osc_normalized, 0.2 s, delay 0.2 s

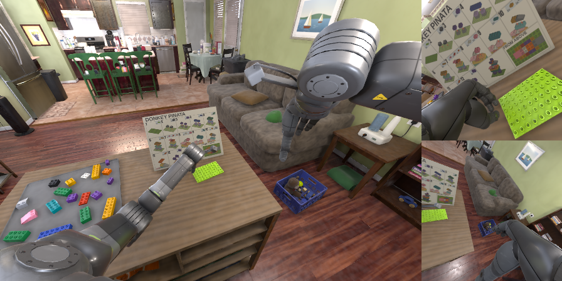R 437 7 427, 0 0 -100, 100 0 0, 96, tips 15 -12 123, 21 106 124, 4 106 125, -13 107 122, -28 104 102. L 553 380 50, 0 0 -100, -61 -79 0, 5, tips 16 -34 125, 24 -57 126, 7 -51 126, -10 -40 66, -21 -39 60. Base. Camera 73 39 661, 73 35 -59, 43 -90 0

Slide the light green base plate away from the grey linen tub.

[0.000, 0.000, 0.000, 0.000, 0.000, 0.000, -1.00, 0.000, 0.000, 0.000, 0.000, 0.000, 0.000, 0.000, 0.000, 0.000, 0.000, 0.000, 0.000, 0.000, 0.000, 0.000, 0.055, -0.054, -0.016, 0.000, 0.000, 0.000, 0.56, 0.005, 0.085, 0.000, 0.001, -0.116, 0.008, 0.000, -0.107, 0.000, 0.000, 0.000, 0.000, 0.000, 0.000, 0.000, 0.000, 0.000, 0.000]
